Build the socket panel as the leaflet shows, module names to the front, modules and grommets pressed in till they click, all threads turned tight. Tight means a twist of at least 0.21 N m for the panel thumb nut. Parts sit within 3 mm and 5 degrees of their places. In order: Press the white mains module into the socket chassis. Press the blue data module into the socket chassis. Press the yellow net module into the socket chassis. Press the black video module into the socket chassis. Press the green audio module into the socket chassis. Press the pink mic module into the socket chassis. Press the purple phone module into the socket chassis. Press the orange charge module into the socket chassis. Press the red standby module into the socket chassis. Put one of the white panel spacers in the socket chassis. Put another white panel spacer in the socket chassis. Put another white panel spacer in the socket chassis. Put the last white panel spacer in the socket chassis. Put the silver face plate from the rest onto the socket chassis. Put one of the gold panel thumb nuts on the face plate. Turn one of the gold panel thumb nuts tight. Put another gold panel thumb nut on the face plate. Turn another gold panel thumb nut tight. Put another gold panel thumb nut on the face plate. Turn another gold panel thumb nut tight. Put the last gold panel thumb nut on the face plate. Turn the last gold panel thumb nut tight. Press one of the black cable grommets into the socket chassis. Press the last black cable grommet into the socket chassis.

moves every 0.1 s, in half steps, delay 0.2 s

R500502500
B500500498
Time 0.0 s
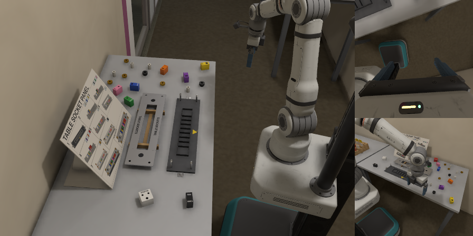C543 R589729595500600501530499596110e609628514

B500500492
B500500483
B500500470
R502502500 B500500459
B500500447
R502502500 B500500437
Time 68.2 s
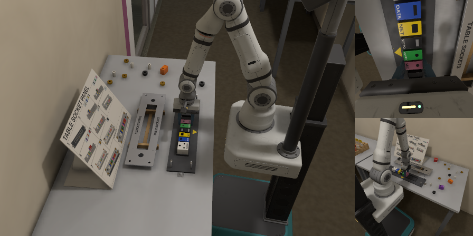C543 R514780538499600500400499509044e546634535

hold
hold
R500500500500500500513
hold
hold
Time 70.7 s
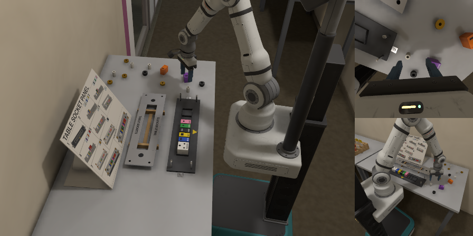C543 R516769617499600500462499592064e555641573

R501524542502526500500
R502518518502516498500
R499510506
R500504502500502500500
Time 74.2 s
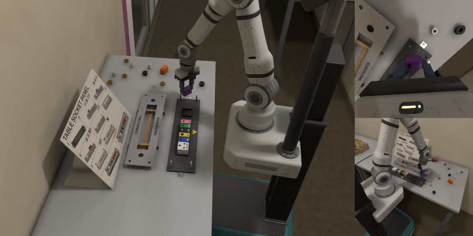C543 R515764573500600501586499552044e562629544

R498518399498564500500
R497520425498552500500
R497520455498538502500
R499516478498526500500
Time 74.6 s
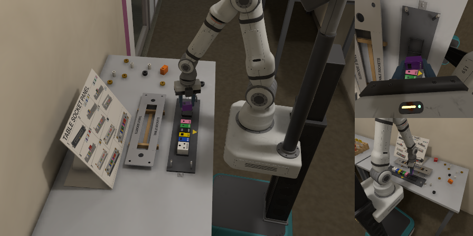C543 R515767550500600501600500507044e561629537

R501510492
R498504498500504500500
hold
R500502500
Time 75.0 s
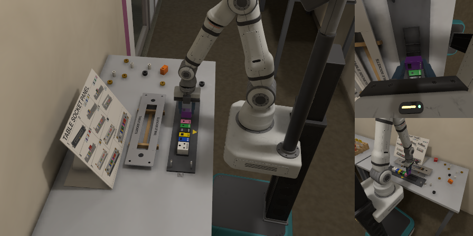C543 R515769545500600500600500491044e559629536

R500504500
R500516502
R500528502
R500536502
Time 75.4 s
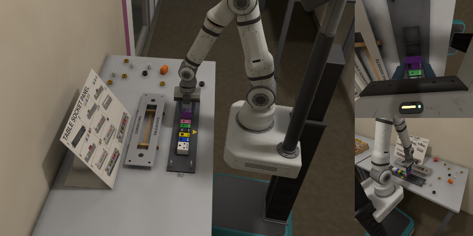C543 R515770545499600500600501491044e557630536

R500536500
R500532500
R500528500
R500524500
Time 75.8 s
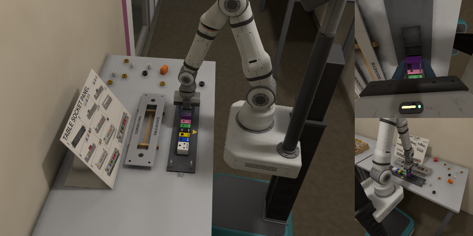C543 R515777546500600500600500491044e550633538

R500524500
R500528500
R500530500
hold
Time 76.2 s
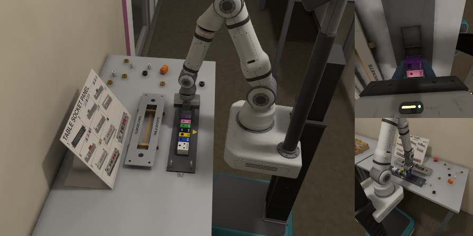C543 R515779546499600500600501491044e547634539

hold
R500512500
R500502500
R500500500
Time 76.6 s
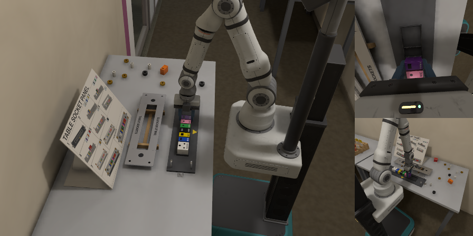C543 R515780546499600500600501491044e546635539

hold
hold
R500500500500500500513
hold
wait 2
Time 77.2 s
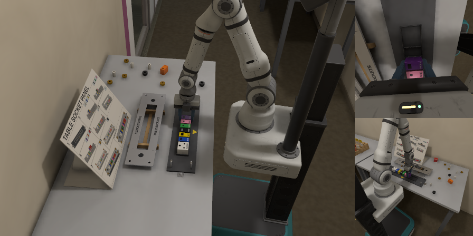C543 R515780546499600500600501491048e547634539

R500494500
R500478500
R500460504500498500500
R499450510500492500500
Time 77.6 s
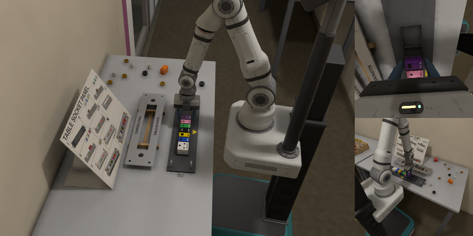C543 R515779546499600500600501491057e549633538

R490452533500482500500
R479464570500470500500
R471478603500462500507
R467490621500460500500
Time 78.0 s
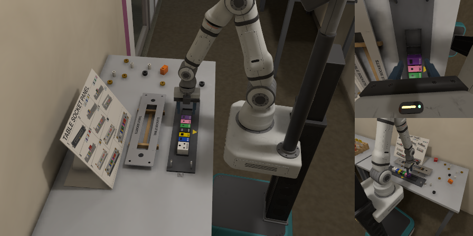C543 R514769550499600500600501500057e558630539

R464496627500462498500
R464498631502464498500
R464502631502464500500
R464506631502464500500
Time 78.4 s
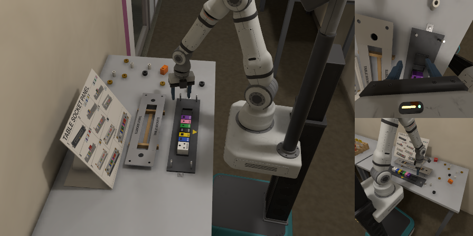C543 R507766575500600499596501527064e554633550

R462508630502464500500
R462510630502464500500
R464512631502464500500
R464514631502464500500
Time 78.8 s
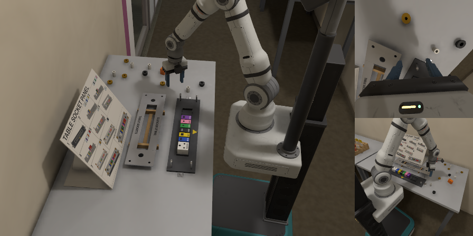C543 R499766602499600500586501550064e548640564

R462516628500464500500
R465520625500464500500
R468522611502464500500
R473524591502468500500
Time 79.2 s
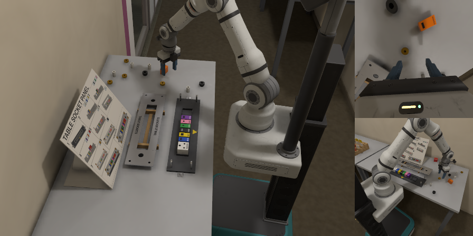C543 R492768628500600500571501571064e542652580

R480522566502472500500
R487522541502478500500
R496516520502486500500
R499510506
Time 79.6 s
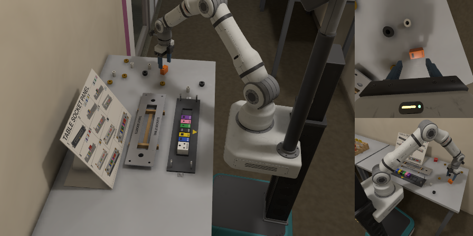C543 R487772645500600500553500585064e538662588

R500504502
hold
hold
R500516498
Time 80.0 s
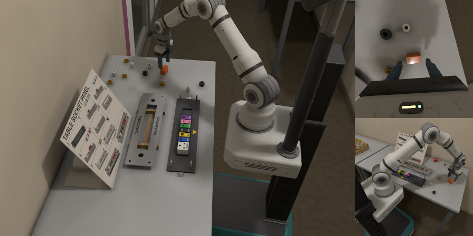C543 R487774647500600501550499587064e538663589

R500528498
R500536500
R500534500500498502460
R500526500500498502460
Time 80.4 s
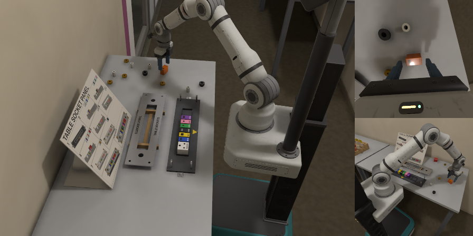C543 R487778647500600501550499587064e537665590

R500516500500500500460
R500506500500500500460
R500504500500500500460
R500502500500500500460
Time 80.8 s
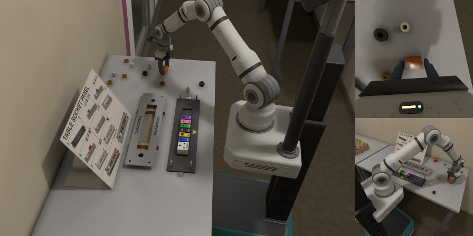C543 R487781647499600501549500587045e536667591

R500502500500500500490
R500502498500500500490
R500502500500500500490
R500502500
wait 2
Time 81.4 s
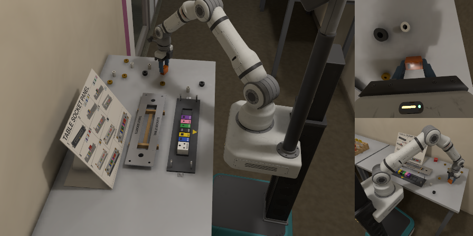C543 R487781647499600501549500587044e536667591

R500486498500502500500
R499470492500506500500
R500460466500518500500
R502462432500530500500
R506466400500538500500
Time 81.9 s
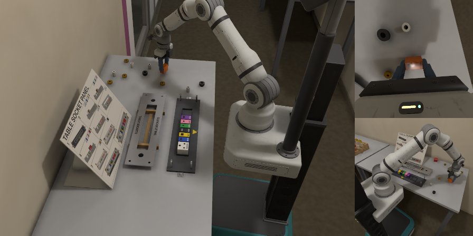C543 R487776644499600501554500584044e537663588

R511470380500540500500
R518476371498540500500
R522480370498538500500
R528486370498538500500
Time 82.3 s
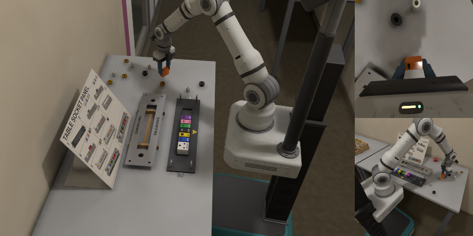C543 R489770621499600501575500566044e540650574

R532488371498538500500
R538490372498536500500
R541492374500536500500
R547494375500538500500
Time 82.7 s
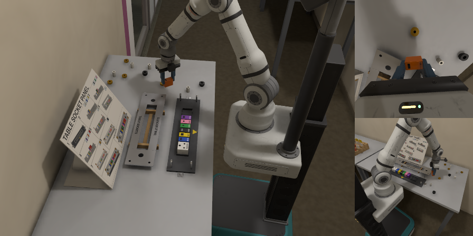C543 R495767595499600501590500544044e546639559

R553496378498538500500
R558500384498538500500
R560504390498538500500
R554510408498536500500
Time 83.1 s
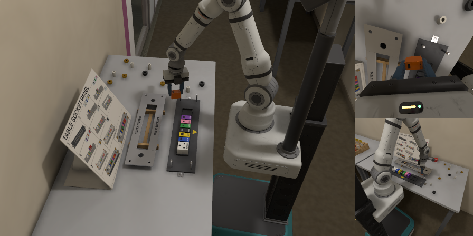C543 R506766570499600501598501518044e555632546

R543512427498532500500
R528516453498526500500
R515516474500518500500
R507512491500510500500
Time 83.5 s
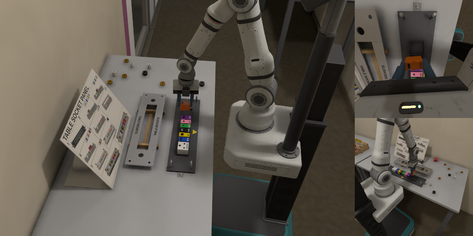C543 R515768554499600500600501495044e559629539

hold
R500502500
hold
hold
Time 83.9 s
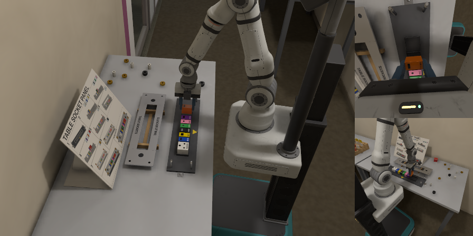C543 R516769553499600500600501491044e559630539

hold
R500516500
R500528500
R500536500
R500536500
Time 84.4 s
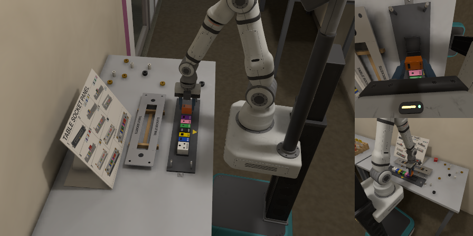C543 R516771552499600500600501491044e556631540

R500534500
R500528500
R500524500
R500522500
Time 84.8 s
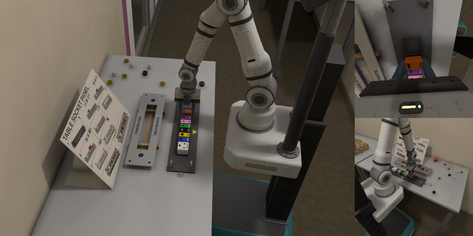C543 R515778553499600500600501491044e549634542

R500526500
R500528500
R500522500
R500520500
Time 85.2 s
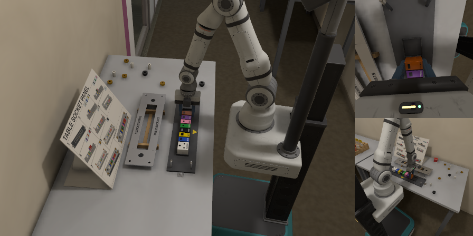C543 R516780553499600501600501491044e547635543

R500512500
R500502500
R500500500
hold
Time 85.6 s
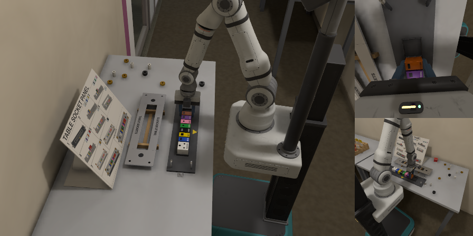C543 R516780553499600501600501491044e547635543

hold
R500500500500500500513
hold
hold
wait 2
